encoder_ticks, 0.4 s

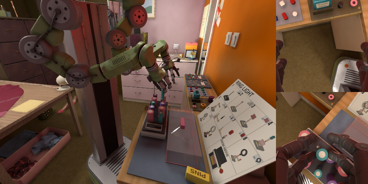R joints -50 -45 77 81 39 -98 104, 327 154 187, 22 50 -84, 92 -40 0, 16, tips 18 -16 146, 18 16 146, -18 17 146, -18 -17 147. L joints 66 -49 50 116 61 -122 84, 264 410 151, 40 12 -91, 21 -98 -4, 126, tips 18 74 147, 18 -74 147, -18 -74 147, -18 74 147. Torso joints 748. Base. Camera 640 -443 495, -58 68 -45, 77 64 -3
1484,1537,2930,2964,2492,933,3235,16,18,-16,146,18,16,146,-18,17,146,-18,-17,147,2794,1487,2613,3366,2740,658,3006,126,18,74,147,18,-74,147,-18,-74,147,-18,74,147,748,0,0,2048

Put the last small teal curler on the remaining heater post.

1469,1586,2913,2916,2513,947,3189,17,18,-16,147,18,17,146,-18,12,145,-18,-12,145,2794,1487,2613,3366,2741,658,3006,126,18,74,147,18,-74,147,-18,-74,147,-18,74,147,748,0,0,2048
